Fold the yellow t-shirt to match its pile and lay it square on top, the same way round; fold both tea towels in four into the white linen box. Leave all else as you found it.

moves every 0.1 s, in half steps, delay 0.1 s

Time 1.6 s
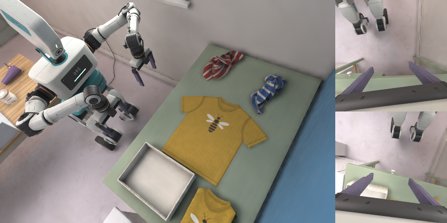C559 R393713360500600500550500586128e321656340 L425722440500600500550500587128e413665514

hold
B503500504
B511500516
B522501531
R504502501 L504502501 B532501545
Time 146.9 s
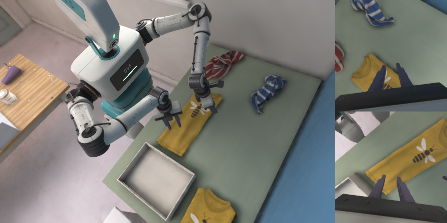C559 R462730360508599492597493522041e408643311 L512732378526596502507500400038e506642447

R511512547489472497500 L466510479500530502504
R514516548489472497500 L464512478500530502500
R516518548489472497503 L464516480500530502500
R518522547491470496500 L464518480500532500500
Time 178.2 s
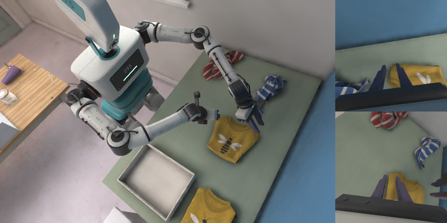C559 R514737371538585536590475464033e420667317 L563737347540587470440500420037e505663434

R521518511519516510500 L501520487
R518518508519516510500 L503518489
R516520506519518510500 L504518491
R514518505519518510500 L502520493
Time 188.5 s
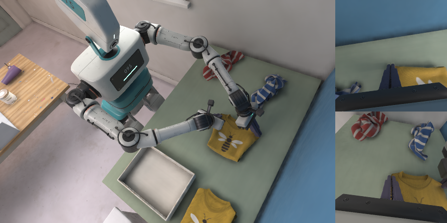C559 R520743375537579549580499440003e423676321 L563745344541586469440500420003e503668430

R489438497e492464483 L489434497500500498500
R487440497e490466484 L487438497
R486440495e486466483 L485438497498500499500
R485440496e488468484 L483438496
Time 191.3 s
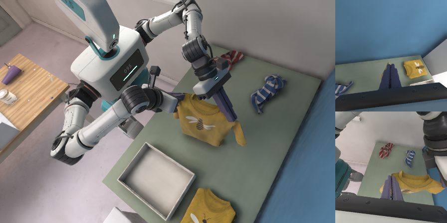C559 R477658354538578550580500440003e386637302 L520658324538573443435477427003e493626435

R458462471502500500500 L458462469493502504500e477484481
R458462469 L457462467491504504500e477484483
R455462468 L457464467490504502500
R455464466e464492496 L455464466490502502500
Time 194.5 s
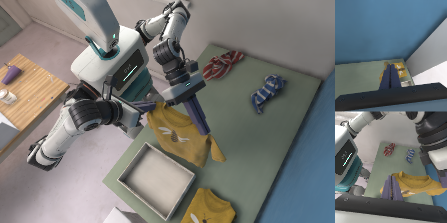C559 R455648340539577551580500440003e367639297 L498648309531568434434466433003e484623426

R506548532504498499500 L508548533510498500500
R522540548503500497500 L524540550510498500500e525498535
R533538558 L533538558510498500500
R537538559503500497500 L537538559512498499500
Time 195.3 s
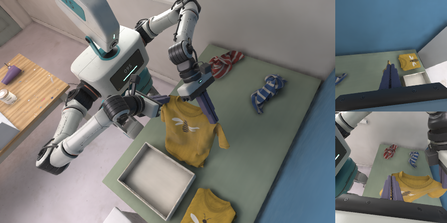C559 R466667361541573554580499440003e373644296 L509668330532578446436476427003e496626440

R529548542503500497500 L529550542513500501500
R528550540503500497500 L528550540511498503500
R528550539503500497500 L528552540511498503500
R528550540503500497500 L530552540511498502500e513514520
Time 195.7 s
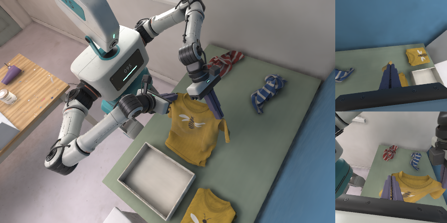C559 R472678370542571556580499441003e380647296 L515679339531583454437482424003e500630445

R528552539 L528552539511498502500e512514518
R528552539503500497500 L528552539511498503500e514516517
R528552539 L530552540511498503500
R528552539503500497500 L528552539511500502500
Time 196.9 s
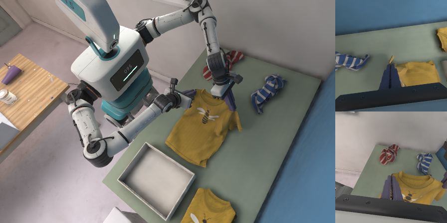C559 R492713397545565561580499441003e406658306 L535714366526593475440495420003e508644458

R530552538 L530550538507500504500
R530550538504502499500 L532550538509500504500e507520511
R528550539 L530550540509500504500e505514511
R530550538501500498500 L530550540507498502500
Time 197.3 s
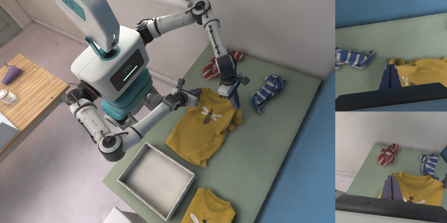C559 R498724406546563562580500440003e415665312 L542725375522596480440498420003e510648461

R530550540501500498500 L531550542507498504500
R530548540503500497500 L530548540507500504500
R530550540 L530548540505500503500
R532550540 L532548540505500503500
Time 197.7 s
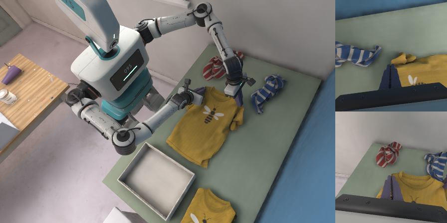C559 R505735415547562563580500441003e423673320 L548736384519597485440499420003e511654464

R532548540 L533548541
R530546538 L530546540502500501500
R524538531 L524538531500500502500
R517528521 L518526522500500502500
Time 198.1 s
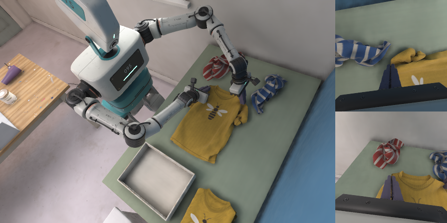C559 R511745423547562563580500441003e429681330 L555746393517598487440500420003e512660467

R509514510 L509514512e500498500
Le500494498
hold
hold
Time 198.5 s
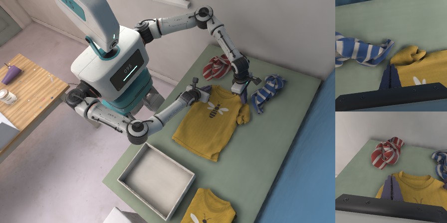C559 R513747425547562563580500440003e429682332 L556748394517598487440499420003e512660467

hold
hold
R500500500500500500510 L500500500500500500508
R500500500500500500508
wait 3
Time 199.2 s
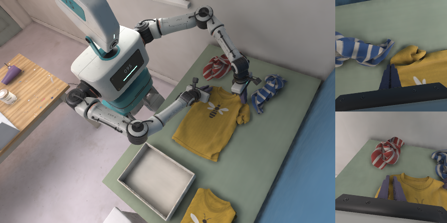C559 R513747425547562563580500440013e429682332 L556748394517598487440499420011e512660467

hold
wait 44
R500500500500500500511 L500500500500500500511
hold
hold
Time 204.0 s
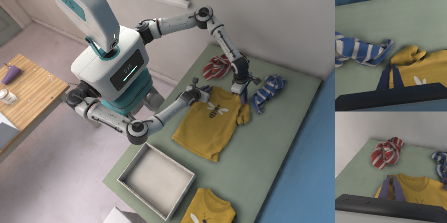C559 R513747425547562563580500440011e429682332 L556748394517598487440500420011e512660467

hold
hold
hold
R500500498500500500504 L500498500500500500504
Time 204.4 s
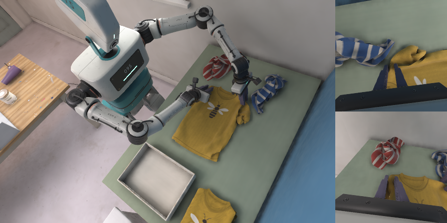C559 R513747425547562563580500440022e429682332 L556748394517598487440500420022e512660467

R494490491 L498490500
R488478484500500500504 L497478503500500500504
R479466474 L493462506
R476460469 L493456504
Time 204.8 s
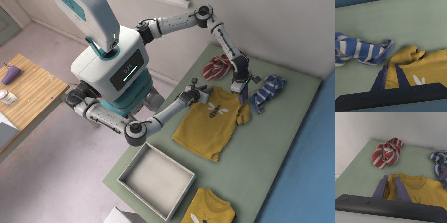C559 R510742421547562563580500440030e427678328 L555743395517598487440500420030e512658469

R483472479 L495470503
R494490493
hold
hold
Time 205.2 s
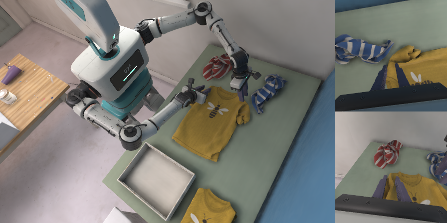C559 R508739418547562563580500440030e426676324 L554739395517598487440499420030e512656470

R497496488497500503500 L500498500500494502500
R493492471493500504500 L500496500500486502503
R491488453489500507500 L498494499499478504500
R488486441488500511503 L498492500499472504500
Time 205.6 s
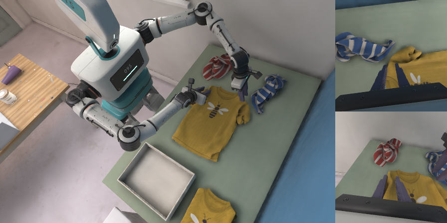C559 R507737412545566560580499440030e424672321 L554738395516598488449498414033e512656469

R489486437486500512500 L498494500499468506500
R487488437486500512504 L498494500498468507500e500492490
R489488437486500512500 L496494501498470507500
R489490437484500512500 L496494501499470504503
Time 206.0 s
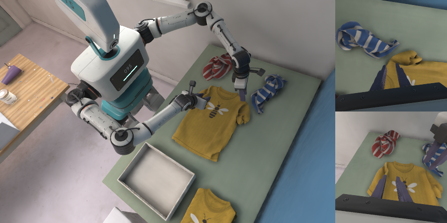C559 R504734398539576552580500440034e420667317 L554737395514599491471495404033e512655468

R488492435484500510500e492468492 L498496500499470504500
R488494435484500510500 L499496502499470506500
R489496437486500512500 L499496502498470507500
R491496438486500512504 L496498501498470507500
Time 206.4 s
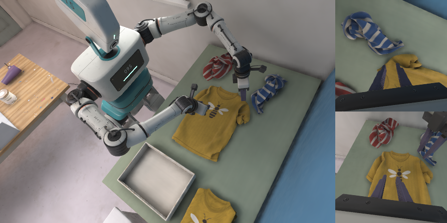C559 R502733384533584543580500440034e417661314 L553736396511599492494493400036e512655466

R492498434484500512500 L496500501499470506500e500494490
R490498434484500512500 L498500500499470506503
R491500436486500512500 L498500500499468504500
R491502436486500512500 L497502503501468504500
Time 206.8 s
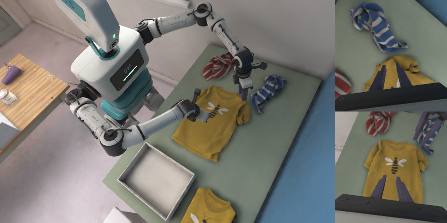C559 R500732369525591534580500440038e416658314 L552736396508599494519492402039e512654465

R491504436484500512500 L497502503501470504500
R493506436484500510500 L497502503501470504500
R493506438484500510500 L496502501501470504500
R493508436484500512500 L496504501501470504500
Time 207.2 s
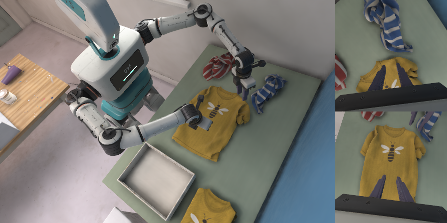C559 R498733355518596523580500440038e416656314 L552736396507600496542494409039e512655463

R495510435486500512503 L497506503501470506500e499496488
R495512435486500510500 L497506503501468506503
R493514436484500510500 L496506501501468504500
R493514436484500512500 L497508503503470503500
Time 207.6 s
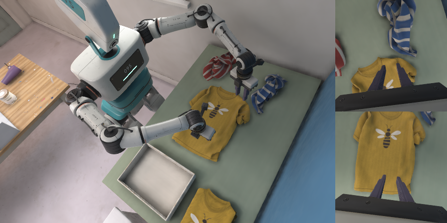C559 R497736340509599512580500440041e418656316 L551738397503600498563497422042e511655461

R495514435484500512500 L497508503501470504500
R495516437484500510500 L497508503501470504500
R498514449487500507500 L497506503501476504500
R499510463491500506500 L498504500500484502500
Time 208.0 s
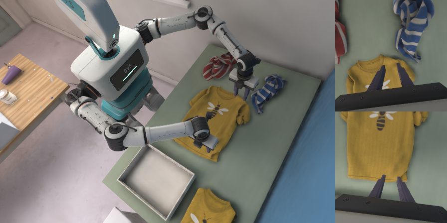C559 R496739327502600502580500441041e421657318 L550739397501600500578500437042e511656460

R498506482 L500502500500492500500
R499502496
hold
hold
R500518502 L501518506
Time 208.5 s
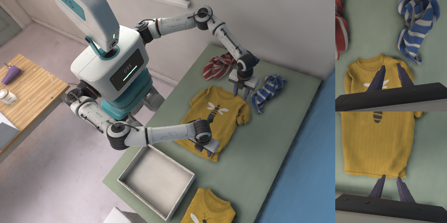C559 R496740325500600500580500441041e422658319 L550740397501600500580500440042e511656460

R500536502 L500536510
R500540502 L502540508e501512498
R500534502 L501534504
R499528502 L500526500500500500500
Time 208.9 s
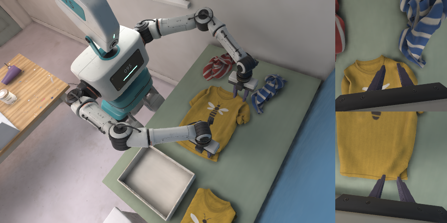C559 R496747325500600500580500441041e423662320 L550747399500600500580500440042e512659460

R499524502 L500524502
R500522500 L500520500
R502516500 L500518500
R500508500
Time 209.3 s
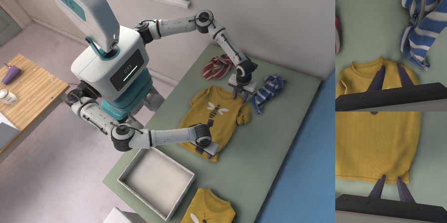C559 R496751325500600500580500440042e423665320 L550751399500600500580500440042e512661459

hold
L500508500
hold
R500508500500500500493 L500508500500500500493
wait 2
R500508500500500500504
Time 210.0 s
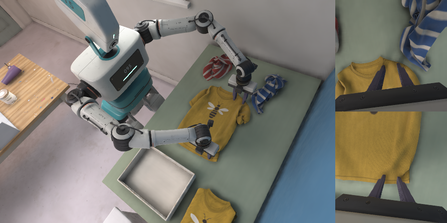C559 R496751325501600500580499440042e423665320 L550751399500600500580500440035e512661459

hold
hold
R500508500500500502492 L500508500500500500493
hold
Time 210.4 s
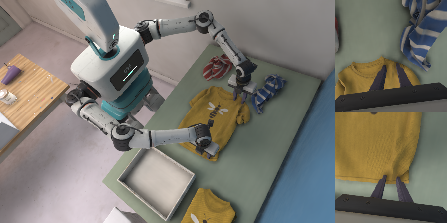C559 R496751325501600500580499440035e423665320 L550751399501600500580500440028e512661459

R500508500500500500500
hold
hold
hold
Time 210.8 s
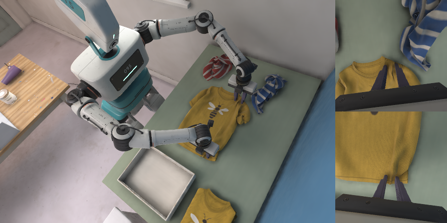C559 R496752325500600500580500440028e423665320 L550751399501600500580499440028e512661459

R500508500500500500493 L500508500500500502492
hold
hold
hold
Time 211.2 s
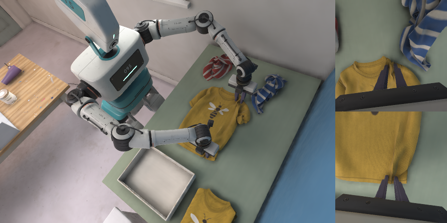C559 R496751325501600500580499440021e423665320 L550751399500600500580500440020e512661459

R500508500500500500493 L500508502500500500493
hold
hold
hold
R498508499500500502494 L500508502500500500495
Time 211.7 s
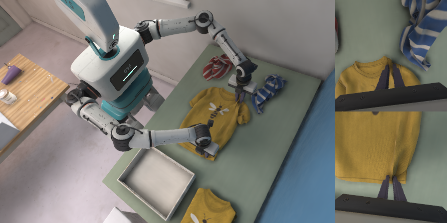C559 R496751325501600500580499440014e423665320 L550751399500600500580500440014e512661459

hold
hold
hold
R498508500500500500495 L500508502502498500495
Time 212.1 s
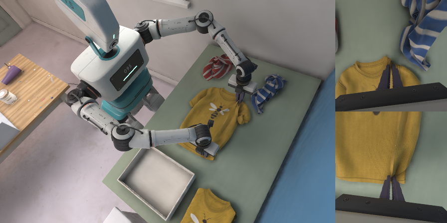C559 R496751325501600500580500440007e423665320 L550751399500600499580499440008e512661460

hold
hold
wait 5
R496496501 L499496504
R494482501e497480497 L498480507
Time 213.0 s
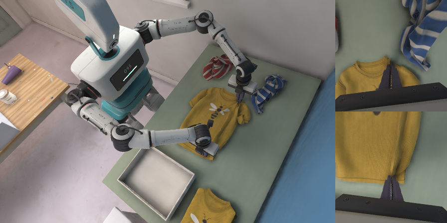C559 R495751326501600500580499440004e422664319 L550751399501600500581499441004e512661460

R492462502 L496460509
R489446505 L494446510
R488442503 L494444510
R488442503 L494444510e497468513
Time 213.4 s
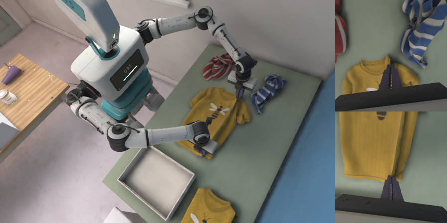C559 R494742326501600500580499440004e420657317 L549742401501600500581499441004e512656464

R486444503 L494444508
R486444503 L491442506
R488444501 L491444506
R487444499 L489444505
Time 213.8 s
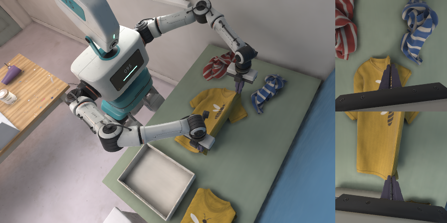C559 R491730327501600500580499440004e416650315 L548729403501600500581499441004e511649468

R485444499 L488444503
R483444498 L486444503e493472506
R483444498 L486444501e491468504
R483444496 L485444499
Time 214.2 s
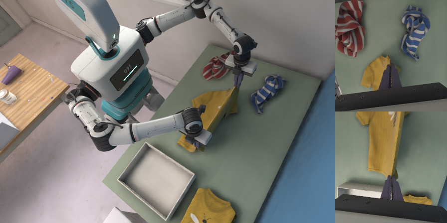C559 R488717326501600500580499440004e412643314 L545717403501600500581499441004e509643470

R485444496 L487446499
R485444497 L487446499
R486444495 L487444499
R486446495 L487444499
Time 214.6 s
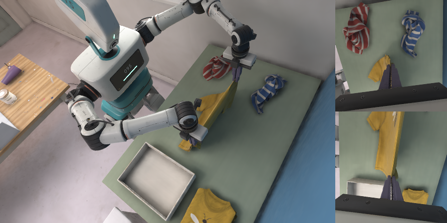C559 R484704326501600500580499440004e409638314 L542704403501600500581500441004e507639470

R486444495498500500500e487468507 L489444498500500498500
R489444497496500499500 L491444496497502497500
R489444497495500497500 L491444496497502497500e486472503
R488444495497500495500 L491442498497500495500
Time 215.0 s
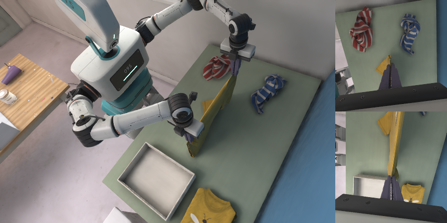C559 R482692325502600498580497440004e406631315 L539692402502600498580497440004e505633470

R488442495497498495500 L491442498497500495500
R490444494495500495500 L491444498497500495500
R492444494495500495500 L493444496497500495500
R492442494497500495500 L493442496497500495500
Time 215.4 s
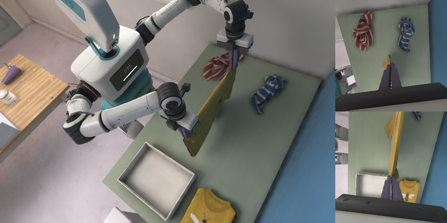C559 R479679324506600495580492441004e402626316 L537679401506600496580492440004e503628471

R490444494497500495500 L493444496497500495500e484474500
R491446496495500495500 L493446496497500495500
R493454496495500497500 L495454495497500495500
R497468497498500499500 L497468497497500497500
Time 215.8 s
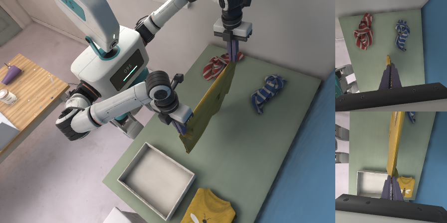C559 R477666323511599493580487441004e399621317 L535666400510599493580488441004e500624470

R500484498 L500484500
L500496500
hold
hold
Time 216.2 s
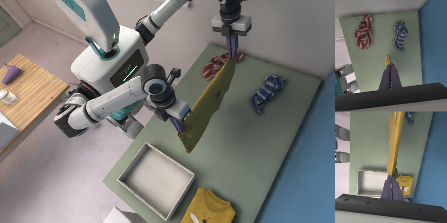C559 R477663322511599492580487441004e399621318 L535663400511599492579486441004e499623470

hold
hold
hold
hold
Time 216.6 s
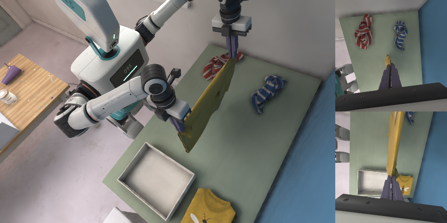C559 R477663322511599492580487441004e399621318 L535663400511599492579486441004e499623470

hold
hold
R500502498 L500502500
R498512500 L500512502
R496524501501500504500 L499524502503500503500
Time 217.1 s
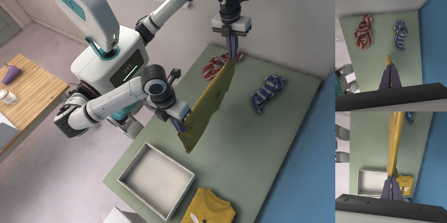C559 R477665322511599492580487441004e399621318 L535665400511599492579486441004e500623470

R493534504503500505500 L494534508505500505500
R486538510506500507500 L486538512506500507500
R476530518503500505500e485502487 L476532518503500505500e503506522
R467522524503500503500e476498487 L467522524503500503500e499502531
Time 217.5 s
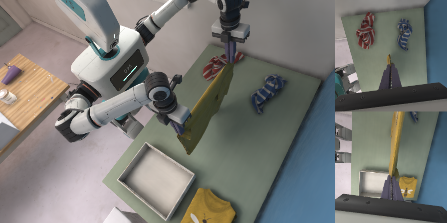C559 R474672325507600495580492441004e398623315 L532672402507600496580492441004e501626473

R462518530503500503500e474500486 L462518530503500503500e498504535
R460520528503500505500e474502486 L462518530503500503500
R463522527 L463520527503500503500
R465524527 L465524527
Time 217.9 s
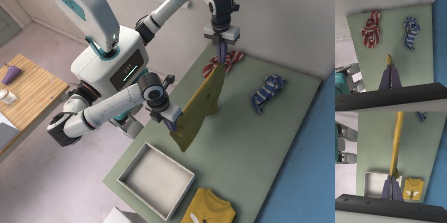C559 R466677331504600496580494440004e392623312 L524677408505600497580494441004e501627481

R467524524502500501500 L467526526500500502500
R469526524 L469526524500500502500
R469528524 L469526524
R468528522501500504500 L469528524502500501500
